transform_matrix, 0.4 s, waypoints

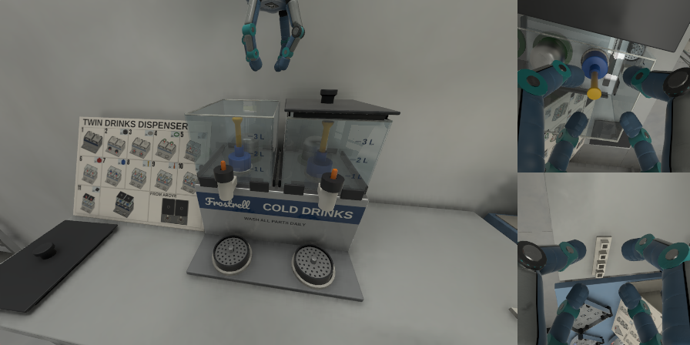R 368 -171 1017, 28 -8 -96, 91 -31 29, 42, tips 0 -28 123, 28 0 123, 0 28 123, -28 0 123. L 472 212 1136, -5 0 -100, -16 -99 1, 46, tips 0 29 123, 29 0 123, 0 -30 123, -29 0 123. Base. Head 30 30. Camera 154 46 1121, 75 44 -50, 51 -86 0
right matrix: 0.315 0.907 0.279 0.368 0.949 -0.305 -0.080 -0.171 0.013 0.290 -0.957 1.017; gripper: 0.042; thumb: 0.000 -0.028 0.123; index: 0.028 0.000 0.123; middle: 0.000 0.028 0.123; ring: -0.028 0.000 0.123
left matrix: 0.986 -0.162 -0.046 0.472 -0.163 -0.987 0.000 0.212 -0.045 0.007 -0.999 1.136; gripper: 0.046; thumb: 0.000 0.029 0.123; index: 0.029 0.000 0.123; middle: 0.000 -0.030 0.123; ring: -0.029 0.000 0.123
base: 0.000 0.000 0.000
head: 0.531 0.525

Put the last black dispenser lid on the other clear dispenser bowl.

right matrix: 0.315 0.907 0.280 0.369 0.949 -0.305 -0.080 -0.172 0.013 0.291 -0.957 1.017; gripper: 0.043; index: 0.027 0.000 0.123
left matrix: 0.982 0.188 -0.036 0.388 0.187 -0.982 -0.008 0.326 -0.037 0.001 -0.999 1.105; gripper: 0.045; thumb: 0.000 0.029 0.122; middle: 0.000 -0.031 0.123
